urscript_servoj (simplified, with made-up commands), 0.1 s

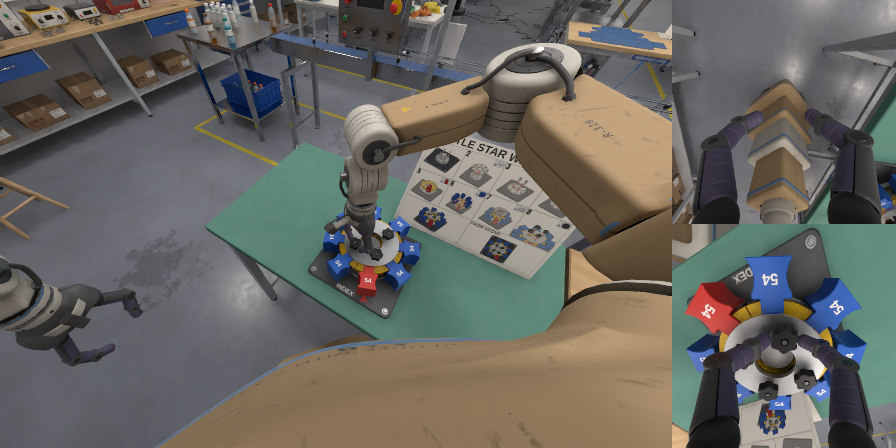R joints 93 18 -107 102 -73 -1 159, 360 -160 113, 0 0 -100, 97 24 0, 29, tips 0 -23 145, 0 23 146. L joints 108 58 -118 130 -74 -1 -55, 289 347 152, 0 0 -100, 83 -56 0, 47, tips 0 32 146, 0 -32 146. Torso joints 581. Base. Head -17 54. Camera 87 -20 620, 55 -17 -81, -30 -95 0
right: servoj([1.6207, 0.3174, -1.8756, 1.7726, -1.2792, -0.0188, 2.7765])
right: rq_move(195)
right: set_thumb([0.000, -0.023, 0.145])
right: set_index([0.000, 0.023, 0.146])
left: servoj([1.8806, 1.0172, -2.0531, 2.2661, -1.2994, -0.0256, -0.9609])
left: rq_move(159)
left: set_thumb([0.000, 0.032, 0.146])
left: set_index([0.000, -0.032, 0.146])
set_torso([0.581])
set_base([0.000, 0.000, 0.0000])
set_head([-0.3013, 0.9495])

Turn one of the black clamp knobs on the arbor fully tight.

right: servoj([1.6523, 0.3169, -1.9139, 1.7835, -1.2384, 0.0009, 2.5321])
right: rq_move(184)
right: set_thumb([0.000, -0.026, 0.145])
right: set_index([0.000, 0.026, 0.146])
left: servoj([1.8881, 1.0180, -2.0502, 2.2692, -1.3046, -0.0179, -0.9581])
set_torso([0.578])
set_base([0.000, 0.000, -0.0001])
set_head([-0.2994, 0.9495])
